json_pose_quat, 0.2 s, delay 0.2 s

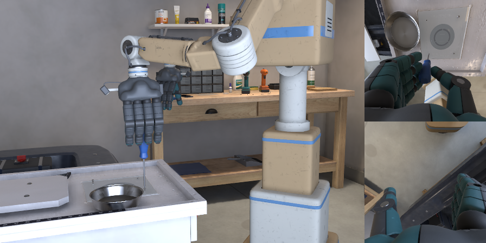R 661 -242 187, 0 0 -100, 0 100 0, 156, tips 0 -96 181, 43 93 184, 14 93 184, -14 93 184, -43 93 184. L 346 495 179, -7 4 -100, 67 -74 -8, 19, tips 0 27 179, 43 -19 183, 14 -18 183, -14 -19 184, -43 -18 183. Camera -326 1503 415, 46 -87 -16, -89 -47 -2
{"right": {"position": [0.661, -0.242, 0.187], "rotation": [0.001, 0.000, -1.000, 0.001], "gripper": 0.156, "thumb": [0.000, -0.096, 0.181], "index": [0.043, 0.093, 0.184], "middle": [0.014, 0.093, 0.184], "ring": [-0.014, 0.093, 0.184], "little": [-0.043, 0.093, 0.184]}, "left": {"position": [0.346, 0.495, 0.179], "rotation": [0.033, -0.931, -0.362, 0.024], "gripper": 0.019, "thumb": [0.000, 0.027, 0.179], "index": [0.043, -0.019, 0.183], "middle": [0.014, -0.018, 0.183], "ring": [-0.014, -0.019, 0.184], "little": [-0.043, -0.018, 0.183]}}

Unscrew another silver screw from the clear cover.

{"right": {"rotation": [0.002, 0.000, -1.000, 0.002]}, "left": {"position": [0.343, 0.494, 0.172], "rotation": [0.027, -0.827, -0.560, 0.032], "gripper": 0.005, "thumb": [0.000, 0.006, 0.171], "index": [0.043, -0.009, 0.180], "middle": [0.014, -0.009, 0.180], "ring": [-0.014, -0.009, 0.180], "little": [-0.043, -0.009, 0.180]}}
